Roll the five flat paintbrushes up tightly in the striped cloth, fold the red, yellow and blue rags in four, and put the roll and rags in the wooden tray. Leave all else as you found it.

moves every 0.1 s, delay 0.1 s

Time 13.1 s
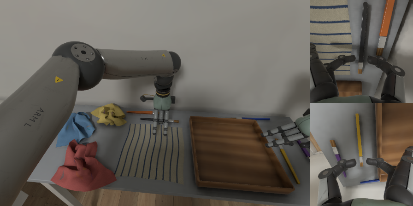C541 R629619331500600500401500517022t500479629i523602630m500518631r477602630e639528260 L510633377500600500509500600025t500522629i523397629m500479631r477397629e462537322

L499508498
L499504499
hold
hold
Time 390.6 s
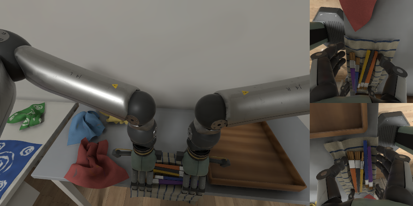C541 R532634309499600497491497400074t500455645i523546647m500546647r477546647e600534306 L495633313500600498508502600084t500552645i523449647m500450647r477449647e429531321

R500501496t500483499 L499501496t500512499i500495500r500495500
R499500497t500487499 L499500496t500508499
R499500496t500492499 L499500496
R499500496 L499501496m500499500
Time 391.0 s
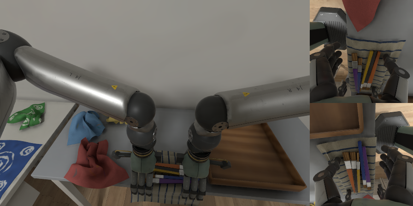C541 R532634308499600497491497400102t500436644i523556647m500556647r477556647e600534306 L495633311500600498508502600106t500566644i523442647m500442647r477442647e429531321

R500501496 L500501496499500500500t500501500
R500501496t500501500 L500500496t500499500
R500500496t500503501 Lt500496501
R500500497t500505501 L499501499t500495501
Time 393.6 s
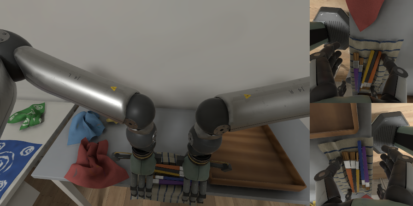C541 R532634306499600498491498400096t500443645i523556647m500556647r477556647e600534306 L495633310500600498508502600101t500560646i523441647m500441647r477441647e429531321

R500500504496499500500 L500501504496500501500
R501500506496499500500t500499500 L500501505495500501500
R501500507495500500500 L500501506494500500500t500501500
R501501509495500500500t500498500 L500501508495499500500
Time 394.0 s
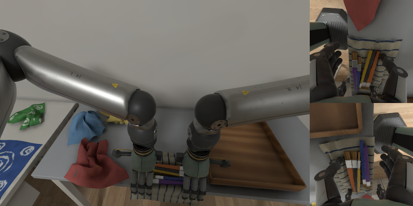C541 R532634308500600494492494401095t500444645i523556647m500556647r477556647e600534306 L495633312499600495508505600098t500557646i523441647m500441647r477441647e429532321

R501502509496499500500t500498500 L499502509495499501500
R501502510t500497500 L499503510496500501500t500503500
R501503511497500500500 L500503511
R501503512t500496500 L500503512t500505500
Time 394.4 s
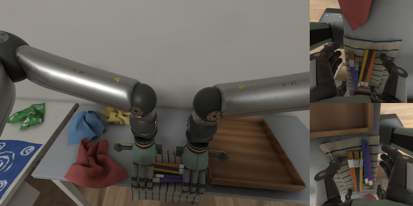C541 R532633312500600491493491401096t500443645i523556647m500556647r477556647e600535306 L495632316499600490508510599098t500557646i523441647m500441647r477441647e428532322

R501503512 L500503512t500505499
R501503512t500496500 L500503512t500505499
R501503512t500496500 L500503512t500504499
R501503511 L500502512497500500500
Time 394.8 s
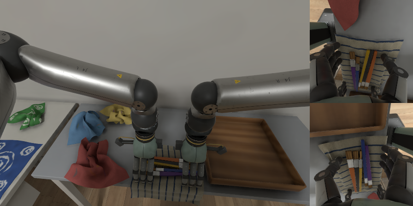C541 R532633317500599490492490401097t500442645i523556647m500556647r477556647e599535307 L495632321499600490508510599101t500560645i523441647m500441647r477441647e428532322

R501503511 L500502511
R501503512 L500503512t500502500
R501503512497500500500 L500503512
R502503511 L500503511
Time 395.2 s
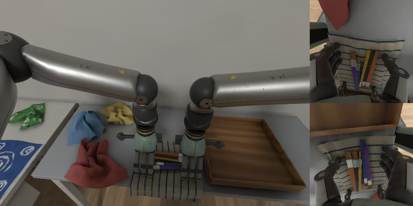C541 R532633322500599490492490401099t500440645i523556647m500556647r477556647e598535307 L495632326499599489508511599102t500561645i523441647m500441647r477441647e429532322

R502503509 L500503509
R501503507 L500503507498500501500t500501500
R501503505 L500502505
Rt500499500 L499503503
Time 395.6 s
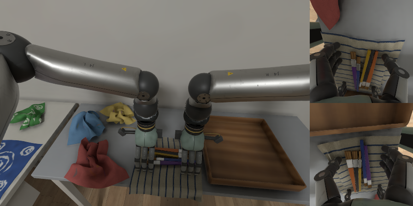C541 R533633327500599489492489401099t500440645i523556647m500556647r477556647e597535308 L496632330499599489508511599103t500562645i523441647m500441647r477441647e430532322

hold
Lt500500501
hold
Rt500500499
L499503500
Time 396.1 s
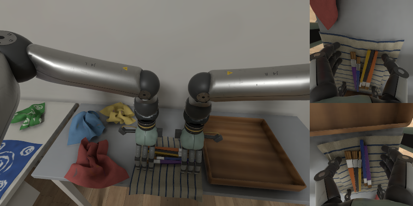C541 R533633327500599489492489401099t500440645i523556647m500556647r477556647e597535308 L495632331499599489508511599102t500561645i523441647m500441647r477441647e430532322

hold
Rt500501500
hold
Rt500501501
R500498501t500505501i500497500m500497500r500498500 L499498501t500497500i500503500m500503500r500502500
R500490503t500509501i500494500m500493500r500494500e496486498 L499490503t500493500i500506500m500506500r500506500e502493498
R500484504t500511501i500490500m500490500r500491500e495480496 L500485505499499500500t500490500i500509500m500509500r500509500e503485496
R500484504500500500500t500510500i500489500m500489500r500489500e497485497 L501485505t500490500i500511500m500511500r500511500e504484496
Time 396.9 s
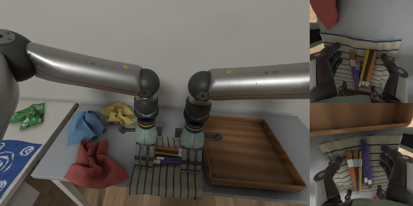C541 R533631327500599488492488401092t500444645i523554647m500554647r477554647e596532307 L495630331499599488508512599097t500559645i523444647m500444647r477443647e430531321

R500490504501500500500t500507500i500489500m500489500r500489500 L501490504t500492500i500511500m500511500r500511500e504489497
R500496505t500506500i500489500m500489500r500489500 L501496505501500500500t500494500i500511500m500511500r500511500
R500500505t500506500i500488500m500489500r500489500 L501500506t500494500i500511500m500511500r500511500
R500500505501500500500t500507500i500488500m500488500r500488500 L501501506t500493500i500512500m500512500r500511500
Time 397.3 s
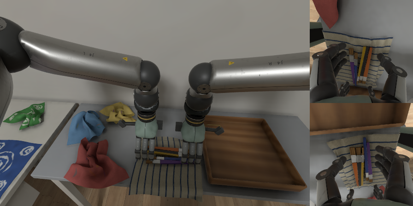C541 R533627330500599488492488401070t500453645i523541647m500541647r477541647e595528306 L496626334499599488507512599075t500549645i523457647m500457647r477457647e432525320

R500500504t500508500i500488500m500488500r500488500 L500501505t500492500i500512500m500512500r500512500
R500500504t500509500i500488500m500488500r500488500 L500500504501500500500t500491500i500512500m500512500r500512500
R500500504501500500500t500511500i500488500m500488500r500488500 L500500504t500491500i500512500m500512500r500512500
R500500504t500512500i500493500m500489500r500489500 L501500505501500500500t500490500i500506500m500506500r500506500
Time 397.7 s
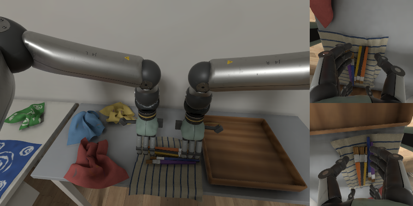C541 R533627332500599489492489401048t500461645i523526647m500527647r477527647e594528306 L496626336499599489507511599053t500542645i523471647m500470647r477470647e433526320

R500500504t500512500i500494500m500495500r500494500 L501500505t500489500i500506500m500506500r500506500
R500500504501500500500t500512500i500496500m500496500r500495500 L500500505501500499500t500488500m500504500r500504500
R500500504t500509500i500499500m500499500r500499500 L500500505i500501500m500501500r500501500
R499500504501500500500t500503499i500497499m500497499r500497499 L501500504501500500500t500496499i500503499m500504499r500504499
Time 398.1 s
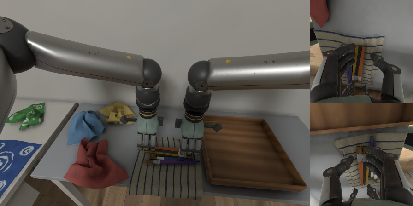C541 R533627335500600490492490401026t500474645i523518647m500517647r477518647e594528306 L496627339499599490507510599033t500530646i523479647m500479647r477479647e433526320

R500500504t500502500i500499500m500499500r500499500 L501500504t500498500i500501500m500501500r500502500
R501500504501500500500t500504500i500499500 L501500505502500500500t500495500i500501500r500501500
R500500504t500503500i500499500m500499500r500499500 L501500505t500496499i500501500m500501500r500501500
R500500504t500506498i500497499m500497499r500497499 L501500504t500493498i500503499m500503499r500503499
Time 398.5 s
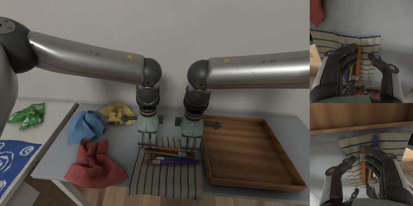C541 R533627337500600491492491401020t500479645i523516647m500516647r477516647e593529307 L497627341499600492507508599026t500525645i523480647m500481647r477481647e434526320

R500500504501500500500t500502500i500499500m500501500r500500499 L500500504t500499500i500501500m500500499r500500499
R500500505m500501500r500501500 L500500505501500500500t500499500i500499500m500499500r500499500
R500500505i500501500 L501500505
R500500504501501500500i500501500 L501500505501500500500
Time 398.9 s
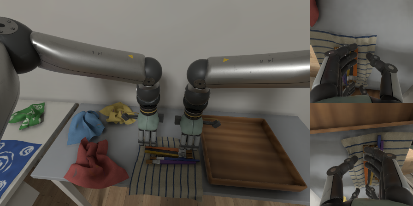C541 R533628339499600492492492401016t500482645i523515646m500515646r477515646e593529307 L497627344499600493507508599022t500521645i523482646m500481646r477482646e435526320

R500500504 L500500505
R500499504501500500500 L500500505501500499500
R500500504 L501500505
R500500504501500500500 L500500505501500500500
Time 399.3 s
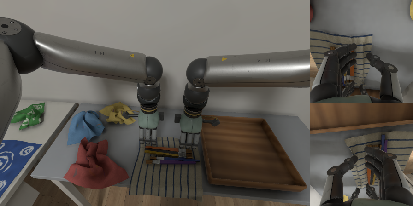C541 R533628342499600493492493401016t500482645i523516646m500516646r477516647e592529307 L497627346500600494507506600022t500521645i523481646m500481646r477481646e436527320

R500500504 L500499503
R500499503501500500500 L500499501
R499501502 L500501500
R499503500 L500503500
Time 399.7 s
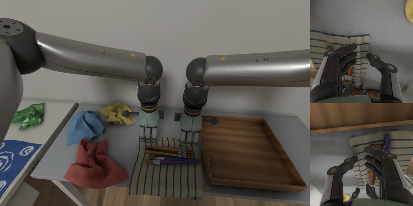C541 R533628344499600494492494401016t500482645i523516646m500516646r477516647e591529308 L497628348500600494507506600022t500521645i523480646m500481646r477481646e436527320

R500506499 L500506499
R500509499 L500509499
R500511499 L500511499
R500512499 L500512499
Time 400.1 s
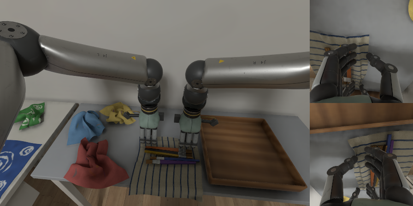C541 R533631344499600495492494400016t500482645i523516646m500516646r477516647e591531308 L497630348500600494507506600022t500521645i523480646m500481646r477481646e437529321

R500509499 L500509498
R500505498 Lt500501501
hold
hold
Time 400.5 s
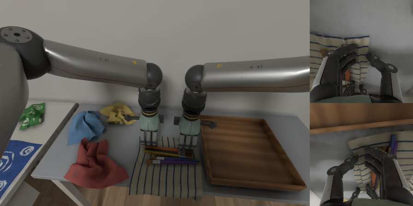C541 R533634345499600496492495400015t500483644i523516646m500516646r477516647e591533309 L498633349500600495507505600022t500521644i523480646m500481646r477481646e437531322

R500504498
R500503498
R500502498 L500502498
Rt500497502 Lt500502502
hold
L500502498
R500502498
Rt500497502 Lt500502501
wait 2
R500502498500500500500 L500502498501500500500t500503501
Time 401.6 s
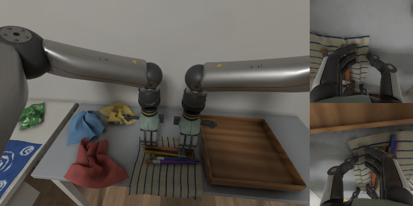C541 R533634345499600495492495400015t500483645i523516646m500516646r477516647e591533309 L498633349500600495507505600022t500520645i523480646m500481646r477481646e437530322

Rt500496501 L500502498502500500500
R500502498501500500500 L500502498502500500500
hold
L500502499501501500500
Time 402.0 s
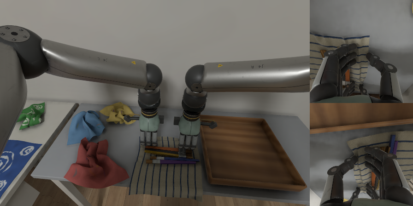C541 R533634344499600497492497400016t500483645i523516646m500516646r477516647e592533309 L498633349500600498507502600022t500521645i523480646m500481646r477481646e436530322

hold
hold
Rt500501500i500499500m500499500r500498500 Lt500499500i500501500m500501500r500501500
Rt500505500i500495500m500495500r500495500 Lt500495500i500505500m500504500r500505500
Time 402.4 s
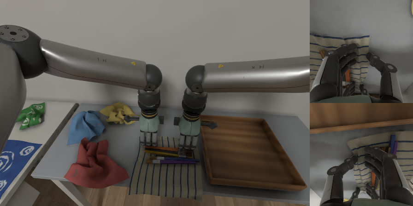C541 R533634344499600497492497400016t500482645i523516646m500516646r477516647e592533309 L498633349500600499508501600022t500521645i523480646m500481646r477481646e436530322

hold
Rt500505500i500495500m500495500r500495500 Lt500495500i500505500m500504500r500504500
R500502498t500504500i500495500m500495500r500495500 Lt500495500i500505500m500505500r500505500
Rt500504500i500495500m500495500r500495500 L499502498499500500500t500495500i500505500
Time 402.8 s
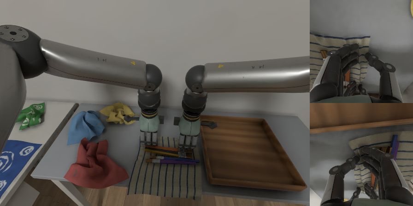C541 R533634344499600497492497400005t500488644i523511647m500511647r477510647e592533309 L498633349500600500508500600014t500517645i523486647m500485646r477485646e436530322

R501502498t500504501i500495500m500495500r500495500 Lt500495500i500505500m500505500r500505500
Rt500503501i500495500m500495500r500495500 L499503498t500495500i500505500m500505500r500505500
Rt500504501i500495500m500494500r500495500 Lt500495500i500505500m500505500r500505500
Rt500499500i500495500m500493499r500495500 L499502498t500495500i500505500m500505500r500505500
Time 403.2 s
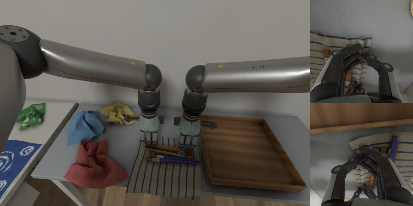C541 R533634344499600497492497400000t500491645i523505647m500508648r477505647e592533309 L498633349500600499508501600004t500513645i523491647m500490647r477491647e436530322

Rt500504498i500498499m500496498r500498499 Lt500495500i500505500m500505500r500505500
Rt500510496i500496498m500493497r500496498 Lt500495500i500505500m500505500r500505500
Rt500515494i500495497m500491496r500495497 Lt500494500i500505500m500506500r500505500
R500502499t500515494i500495498m500489496r500495498 Lt500496498i500502499m500503499r500501499
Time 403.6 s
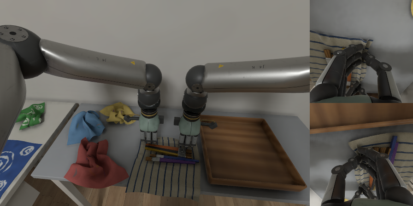C541 R533634344499600497492497400000t500492645i523501646m500507648r477500646e592533309 L498633349500600499508501600000t500510646i523497647m500493647r477496647e436530322

Rt500514493 Lt500490495i500504498m500506497r500504498
Rr500498499 L499503498t500485493i500506497m500509496r500506497
Lt500484493i500506497m500510496r500507497
L500501498r500505498
